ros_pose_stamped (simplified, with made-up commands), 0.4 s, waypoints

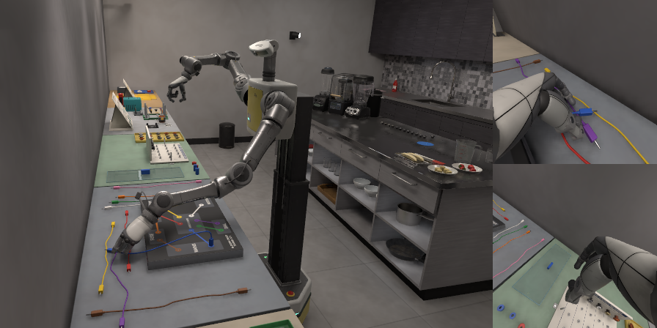R 463 -370 406, -1 7 -100, 100 9 0, 14, tips 16 29 122, 18 72 124, 7 47 80, -11 43 72. L 814 514 21, 53 -28 -80, -47 -88 0, 15, tips 16 -29 122, 17 -72 124, 7 -47 80, -11 -43 72. Base. Camera 771 1770 759, -31 -90 -32, -95 32 4
right_pose: {position: {x: 0.4631, y: -0.3699, z: 0.4060}, orientation: {x: -0.674, y: -0.738, z: -0.024, w: 0.027}}
right_gripper: {position: 0.0145}
right_thumb: {thumb_x: 0.0161, thumb_y: 0.0290, thumb_z: 0.1221}
right_index: {index_x: 0.0178, index_y: 0.0724, index_z: 0.1237}
right_middle: {middle_x: 0.0066, middle_y: 0.0470, middle_z: 0.0803}
right_ring: {ring_x: -0.0108, ring_y: 0.0432, ring_z: 0.0716}
left_pose: {position: {x: 0.8140, y: 0.5142, z: 0.0211}, orientation: {x: 0.921, y: -0.229, z: 0.306, w: 0.074}}
left_gripper: {position: 0.0148}
left_thumb: {thumb_x: 0.0161, thumb_y: -0.0285, thumb_z: 0.1219}
left_index: {index_x: 0.0175, index_y: -0.0723, index_z: 0.1241}
left_middle: {middle_x: 0.0068, middle_y: -0.0467, middle_z: 0.0797}
left_ring: {ring_x: -0.0108, ring_y: -0.0433, ring_z: 0.0718}
base: {forward: 0.0000, left: 0.0000, turn_left: 0.000}

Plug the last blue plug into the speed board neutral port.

right_pose: {position: {x: 0.4634, y: -0.3697, z: 0.4059}, orientation: {x: -0.678, y: -0.734, z: -0.021, w: 0.022}}
right_gripper: {position: 0.0147}
right_thumb: {thumb_x: 0.0158, thumb_y: 0.0279, thumb_z: 0.1223}
right_index: {index_x: 0.0179, index_y: 0.0722, index_z: 0.1238}
right_middle: {middle_x: 0.0064, middle_y: 0.0473, middle_z: 0.0807}
right_ring: {ring_x: -0.0109, ring_y: 0.0432, ring_z: 0.0718}
left_pose: {position: {x: 0.8267, y: 0.5084, z: 0.0120}, orientation: {x: 0.921, y: -0.229, z: 0.306, w: 0.074}}
left_gripper: {position: 0.0143}
left_thumb: {thumb_x: 0.0157, thumb_y: -0.0286, thumb_z: 0.1223}
left_index: {index_x: 0.0172, index_y: -0.0723, index_z: 0.1240}
left_middle: {middle_x: 0.0067, middle_y: -0.0468, middle_z: 0.0799}
left_ring: {ring_x: -0.0108, ring_y: -0.0433, ring_z: 0.0719}
base: {forward: 0.0005, left: 0.0001, turn_left: 0.000}
